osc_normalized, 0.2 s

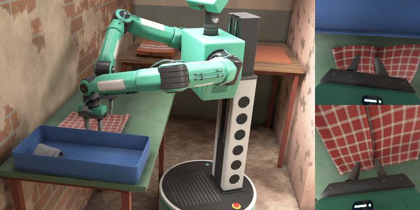R 593 67 35, 2 -1 -100, 92 -39 2, 44. L 662 242 28, 0 0 -100, 84 -54 0, 47. Base. Camera 747 1560 731, -24 -88 -41, -97 26 2

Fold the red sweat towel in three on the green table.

[0.037, -0.014, 0.010, 0.000, 0.000, 0.000, 0.09, 0.039, -0.015, 0.015, 0.000, 0.000, 0.000, 0.09, 0.000, 0.000, 0.000]
